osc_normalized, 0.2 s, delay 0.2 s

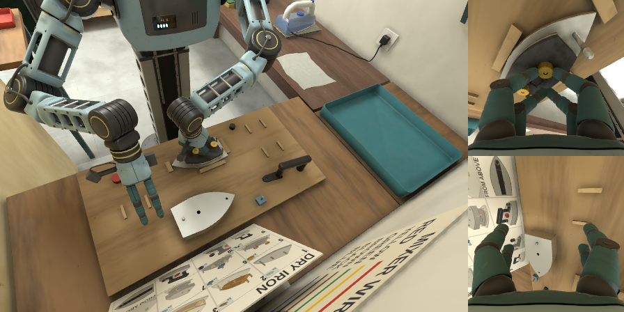R 534 -270 934, 43 -3 -90, -90 -2 -43, 112, tips 19 -64 131, 19 64 131, -19 64 131, -19 -64 131. L 393 -63 868, -19 22 -96, -76 -65 0, 18, tips 19 16 130, 19 -18 131, -19 -4 130, -19 6 130. Base. Camera 803 -249 1507, -42 36 -83, 49 86 13

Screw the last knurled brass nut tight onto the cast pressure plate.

[0.000, 0.000, 0.000, 0.000, 0.000, 0.000, -0.99, 0.000, 0.000, 0.000, 0.000, 0.000, 0.000, 0.000, 0.000, 0.000, 0.000, 0.000, 0.000, 0.032, 0.012, -0.002, 0.000, 0.003, -0.538, 0.97, 0.000, 0.000, 0.000, 0.000, 0.000, 0.000, 0.000, 0.000, 0.000, 0.000, 0.000, 0.000, 0.000, 0.000, 0.000]
